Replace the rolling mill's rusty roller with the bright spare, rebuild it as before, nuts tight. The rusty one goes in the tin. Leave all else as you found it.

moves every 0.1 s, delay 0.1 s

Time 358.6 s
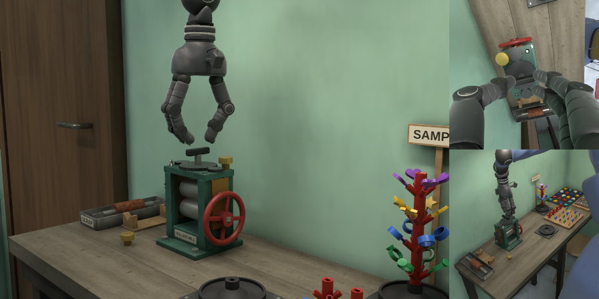C508 R482529486497600498415496447028t500474676i515525678m485525678e490421378

R441504508499471500500t500499500i500501500e488491518
R441504508500471501500e487492518
R444507507500473501500
R458516505500480501500
R474525504500488501500
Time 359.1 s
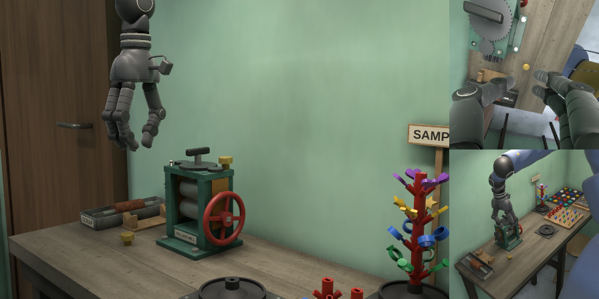C508 R455533489499600496448496414030t500473677i515525678m485525678e483417386

R489530502
R496529501500499501500
R499528500500500501500e511515509
R499528500
R498528500
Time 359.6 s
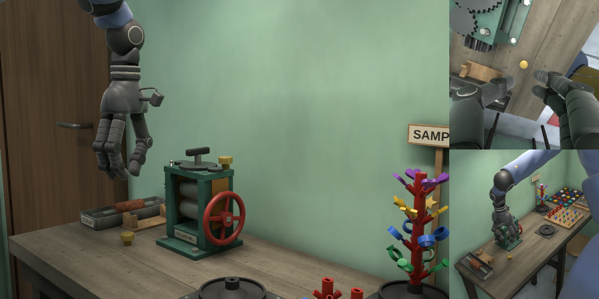C508 R451549490498600495455495411030t500473677i515525678m485525678e486423394

R498528501
R499529501
R499528500e509516510
R499528500e508515510
R499525500
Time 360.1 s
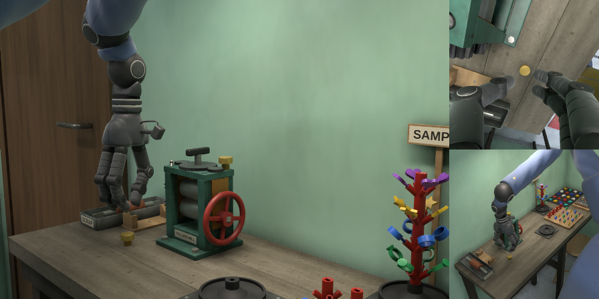C508 R451566490498600495455495411030t500473677i515525678m485525678e492433401

R499516500
R499505500
hold
hold
R498511500
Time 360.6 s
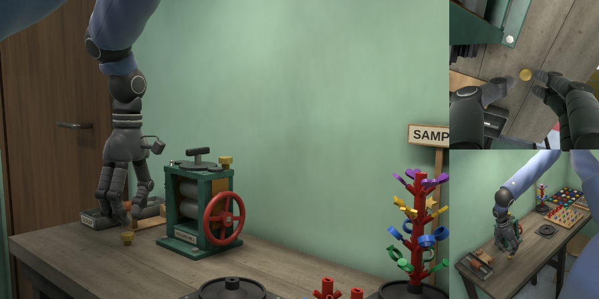C508 R451571489498600495455495411030t500473677i515525678m485525678e494436402

R498523499500499500500
R499524499
R499516500
R498508500
hold
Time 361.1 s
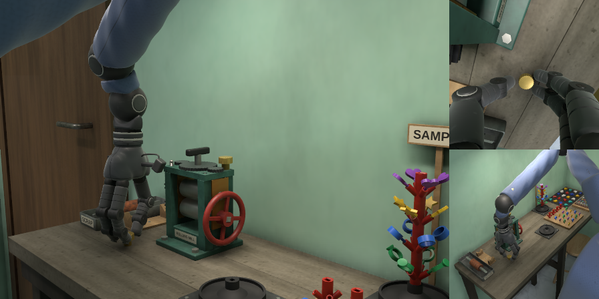C508 R451581489498600495456495410030t500473677i515525678m485525678e496442406

hold
Rt500504500i500496500m500495500
Rt500505500
R499499500t500505500i500496500m500494500
Rt500505500i500495500m500494500
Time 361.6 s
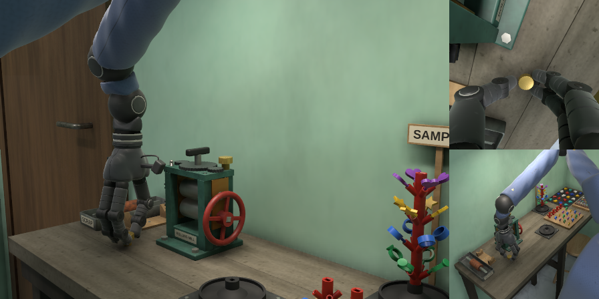C508 R451581489498600495456495410023t500477676i515522678m485522678e496442406

Rt500505500
Rt500499500i500495500m500499500
Rt500505498i500497499m500495498
Rt500510495i500493497m500491496
Rt500511496i500494497m500492497
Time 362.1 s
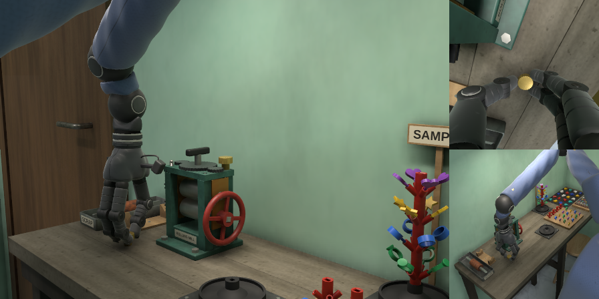C508 R451581489498600495456495410017t500479677i515519678m485518678e496442406

hold
Rt500510497i500494498
hold
Ri500493498m500492498
R499496500t500510496m500491497
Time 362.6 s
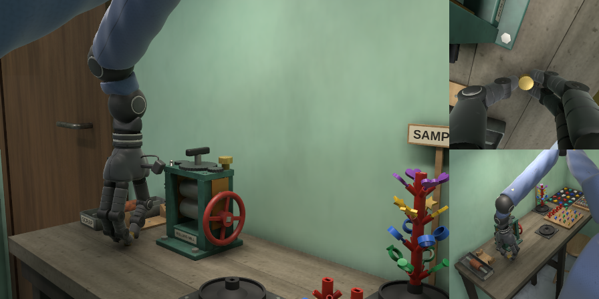C508 R451581489498600495456495410015t500480676i515519678m485518678e496442406

R499484500t500511496i500492497e496490494
R499470500e492482488
R501460501500498500500e490478485
R504456502500495500500t500513495i500491497m500489496e489477484
R513453504500489500500i500490497e487475483
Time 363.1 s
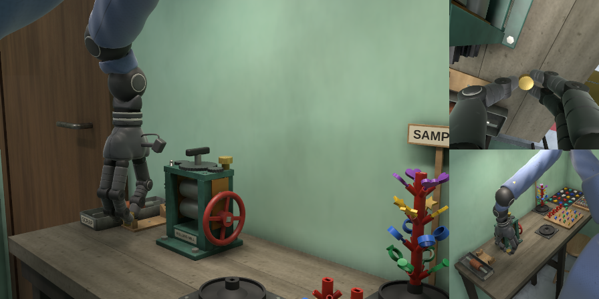C508 R452565489498600496459495409015t500480676i515519678m485518678e492432399

R522450506500483500500e483472483
R527447507500479500500
R529448507500478499500
R526457507499480499500
R522468506499483499500
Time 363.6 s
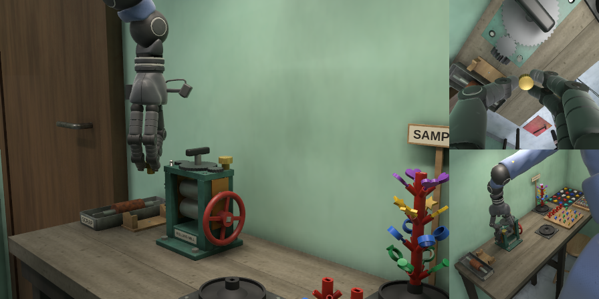C508 R465541493499600495490495401015t500481676i515519678m485518678e484420391

R512482504500489499500
R504494501
hold
hold
hold
hold
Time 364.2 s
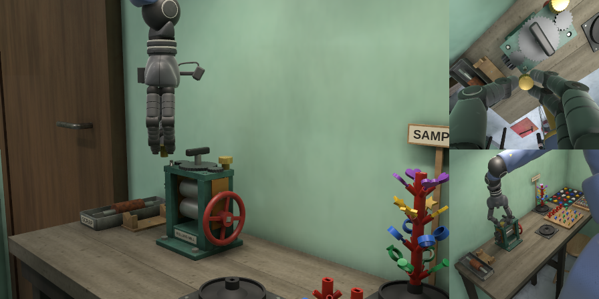C508 R470535494500600495503495400015t500481676i515519678m485518678e480415390

R499499501
R501500501
R502500500
R503500500
R503500501e499500502
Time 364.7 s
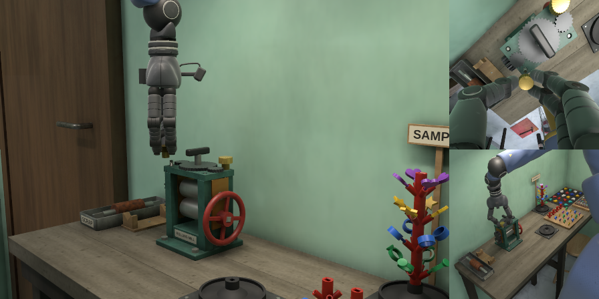C508 R471535494500600495503495400015t500481676i515519678m485518678e480415390

R503500501
R502500501
R501501500
R500502500
hold
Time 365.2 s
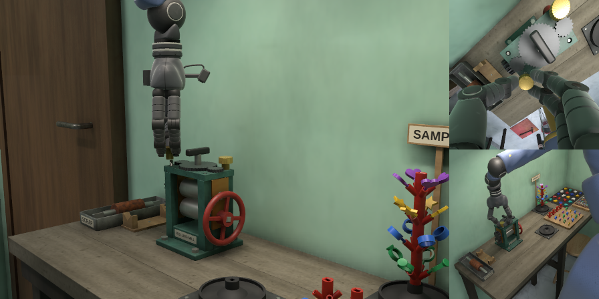C508 R473536494500600495503495400015t500481676i515519678m485518678e480415390

R499500501
R499499502
R500499501
R501500500
hold
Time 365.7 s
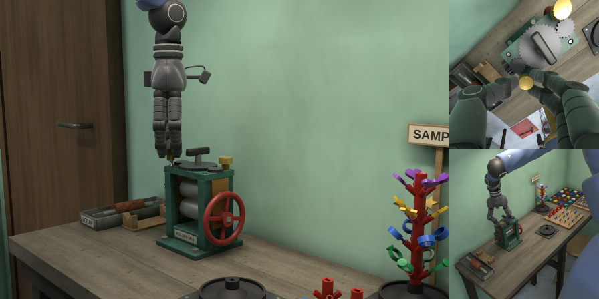C508 R474537494500600495503495400015t500481676i515519678m485517678e480416391

R499500499
R498500499
R497499499
hold
R497499501
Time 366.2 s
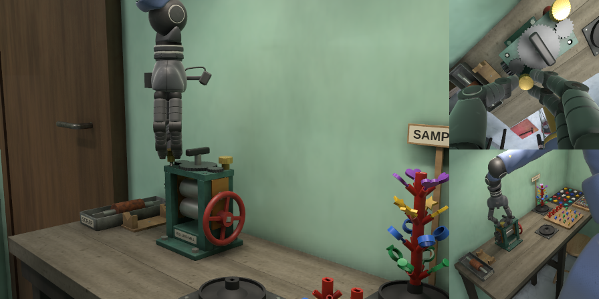C508 R474537494500600495503495400015t500480676i515519678m485517678e480416390

hold
R499501501
R499502501
R499503501
R498502500
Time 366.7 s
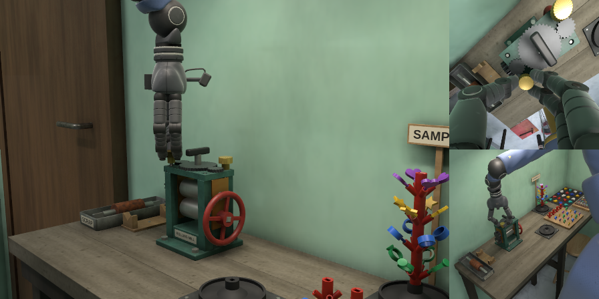C508 R474539494501600495503495400015t500481676i515519678m485517678e481417391

hold
hold
R499500500500521500500
R500500500500542500500
R500500500500550501500e520519497
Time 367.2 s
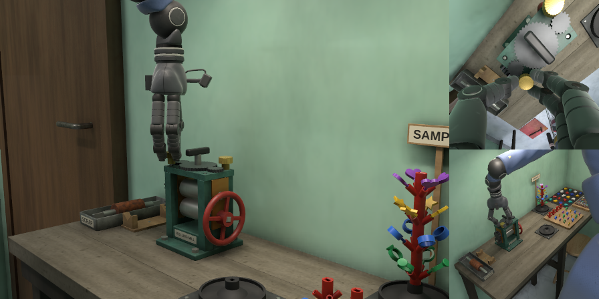C508 R474539494500600495482495402015t500480676i515519678m485517678e482418391

R500500500500550501500
R500500499500551501500
R500500499500551500500e519519494
R500500499499550500500
R499500499500549500500
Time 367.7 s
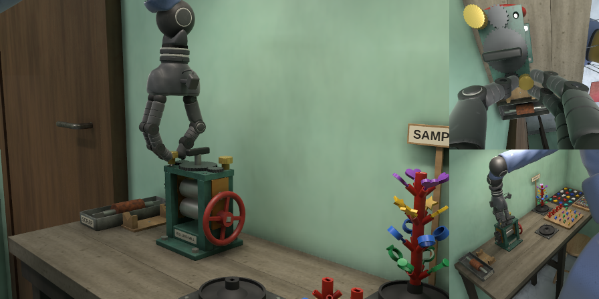C508 R475539494496600498411495455015t500480676i515518678m485517678e492427388

R499499498500544501500e515516492
R499500499500526501500
hold
R498499500
hold
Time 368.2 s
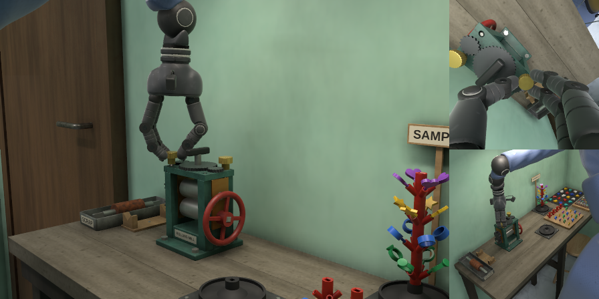C508 R475539493495600500400495504014t500480676i515518678m485517678e498433385

R499499500500500500500
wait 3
Rt500510496i500492497m500492497
Rt500504499i500497499m500497499e498498501
R498499500t500499500i500501500m500501500e495494501
Rt500498500i500502500m500502500e497496501
R498500500t500497500i500503500m500503500
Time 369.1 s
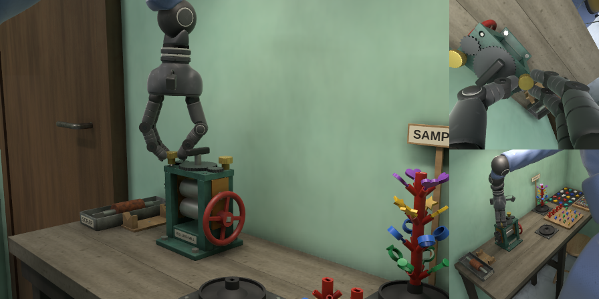C508 R475539493495600500400495504017t500479676i515520678m485518678e496431385

Rt500496500i500504500m500504500
Rt500494500i500505500m500507500
Rt500496500m500505500
hold
hold
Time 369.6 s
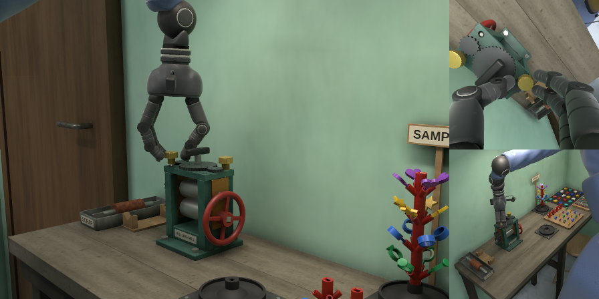C508 R475539493495600500400495504030t500473676i515526678m485526678e496431385

hold
Re497497501
R498499501500498499500t500497500i500504500m500504500
R497497500501481498500t500495500i500505500m500505500e490489501
R496497499501462498500
R495497498501453497500e485484501
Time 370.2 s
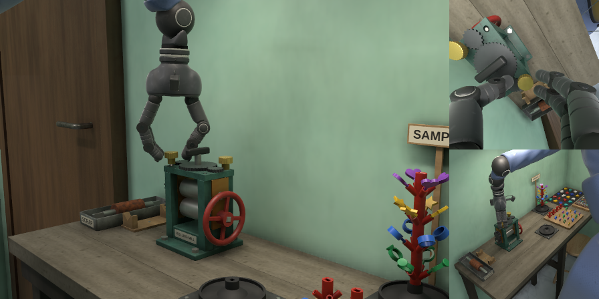C508 R474539493496600500403496477038t500469676i515530678m485530678e492426385

R495497499502450497500e485483501
R496497499501450497500e485484500
R496497499501453498500e485485501
R495499496500469499500e491491498
R494498491500488499500
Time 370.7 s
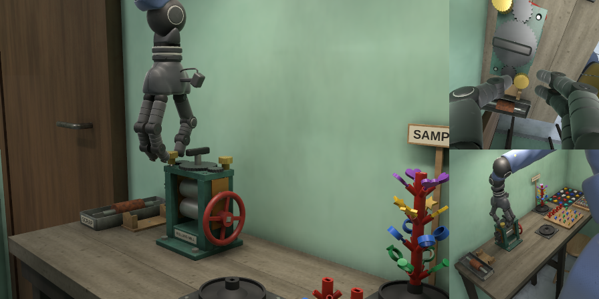C508 R473538492500600500448500414040t500468676i515530678m485531678e485418385

R500499488
R506499486
R505499485t500507499
R500499484t500509499
R493499486t500510498
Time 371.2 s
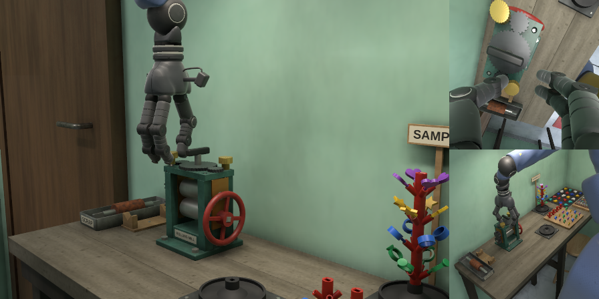C508 R475538485500600500452500412046t500461678i515530678m485531678e486417378

R486499489t500512498
R480499496t500512498
R475499503t500510498
R477498511
R484499515t500498500e497500514
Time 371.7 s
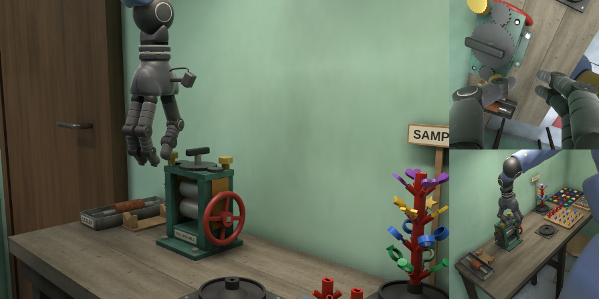C508 R468538482501600500452500412032t500476675i515530678m485531678e485416377

R492500515t500495501e497501514
R498500515t500494501e499502513
R504499512t500493502
R510499510t500493502
R515499504t500493502
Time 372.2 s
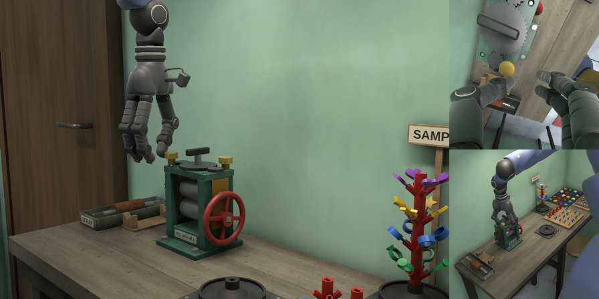C508 R466538490500600499453500412035t500472676i515530678m485531678e483416384

R518499498t500493502
R518500490t500496501
R514500486t500501500
R507499484t500504499
R500498484t500506498
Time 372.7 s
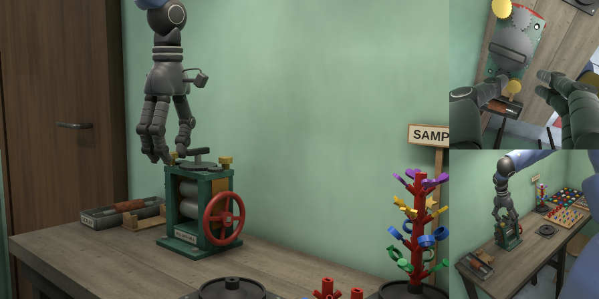C508 R475538487500600500453500412047t500461678i515530678m485531678e485417381

R493498486t500507498e500498489
R486499489t500509498
R480498495t500511498
R475498502t500513498
R475498511t500507498
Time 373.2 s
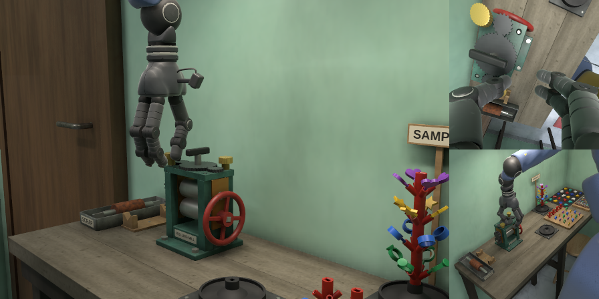C508 R472538481501600500450500413038t500470676i515530678m485531678e486416376

R480498517
R490500517t500497501
R499500515t500495502
R505499511t500495502
R510499508t500494502e500501506
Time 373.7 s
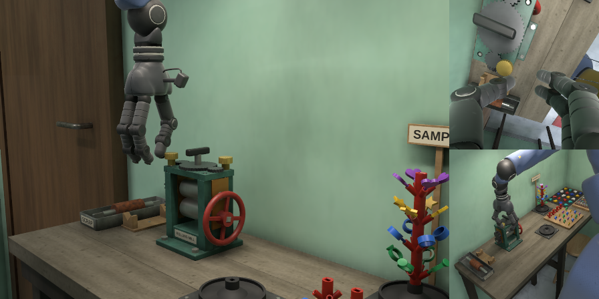C508 R465538489500600499452500412036t500472676i515530678m485531678e484417383

R514499503t500494501e501501501
R518499498t500494501e504502495
R519500491e506503490
R515500486e506502487
R506499484t500504499e504501486
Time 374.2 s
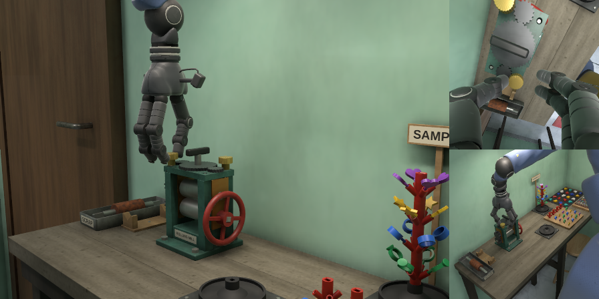C508 R474539489500600500453500412046t500462678i515530678m485531678e484417383

R499498484t500506499
R492498486t500507499
R486498490t500509499
R480499496t500511498
R475499502t500511498
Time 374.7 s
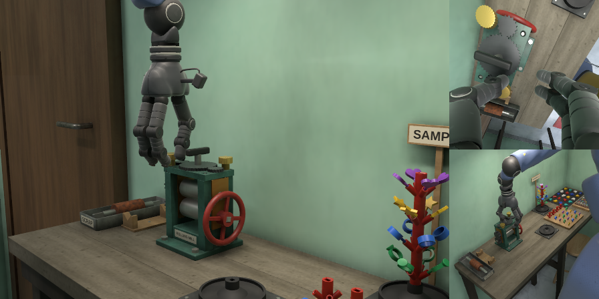C508 R474539482501600500451500413043t500465677i515530678m485531678e486417376

R474498511t500505499
R481498516t500499500
R491500516t500496501
R499500514t500495501
R505499511t500495501e499501509
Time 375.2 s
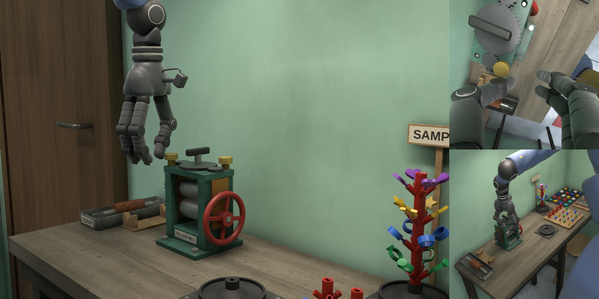C508 R465538488500600499452500412034t500474675i515530678m485531678e484417383

R509499509t500493502e499501507
R514499504t500492502e502502501
R519499498t500491502
R520500491t500494501
R515500486
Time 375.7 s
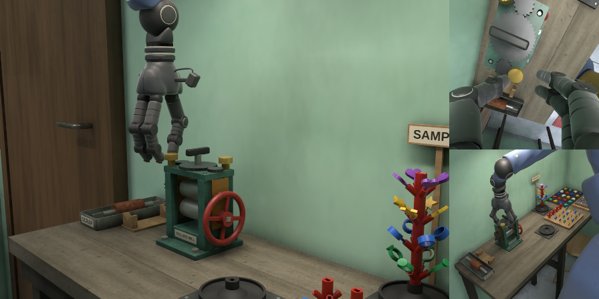C508 R471538490500600500453500412045t500463678i515530678m485531678e484417384

R506499484t500503499
R500498485t500505499
R497498491t500507499
R497498496t500508499
Rt500509499
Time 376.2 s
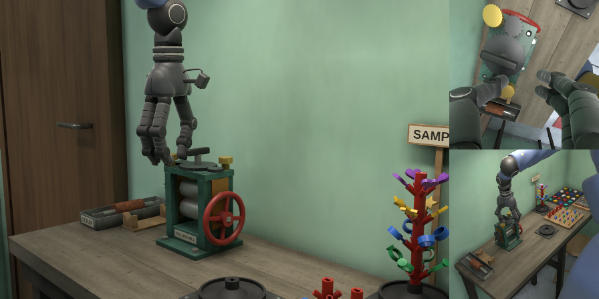C508 R475539484500600500452500412046t500461678i515530678m485531678e486417377

Rt500510498
Rt500509498
Rt500509498
Rt500508498
hold
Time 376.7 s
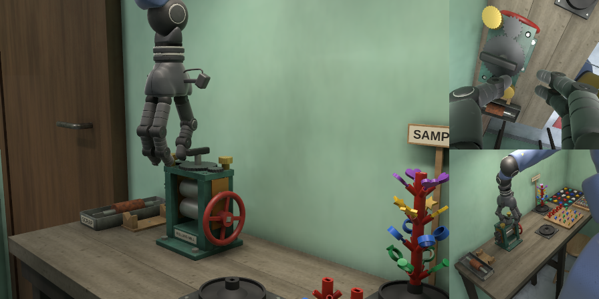C508 R475539484500600500452500412040t500468677i515530678m485531678e486417377

Rt500506498
hold
Rt500504499
hold
Rt500502500
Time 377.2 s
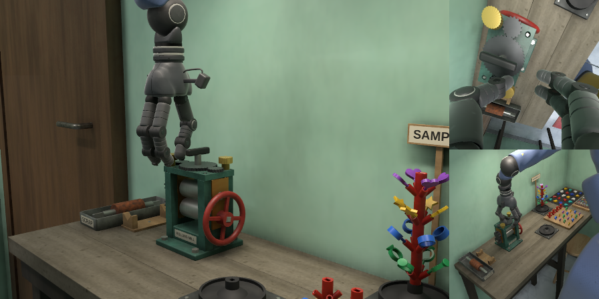C508 R475539484500600500452500413037t500471676i515530678m485531678e486417377

hold
R494499499t500501500
R490499496
R484499493t500501500
R476499493t500500499e499498496
R472499498t500498500e497497500
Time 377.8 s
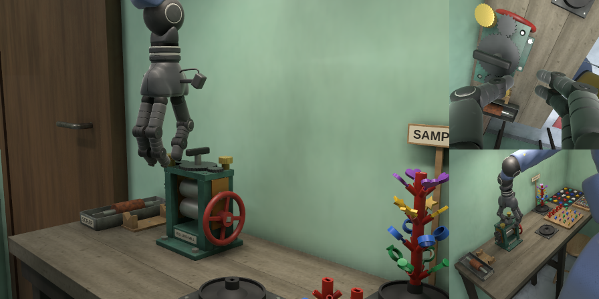C508 R473539481501600500451500413036t500471676i515530678m485531678e486417376

R476499508t500497500
R484500517t500497501
R493500523
R501500522
R510498514
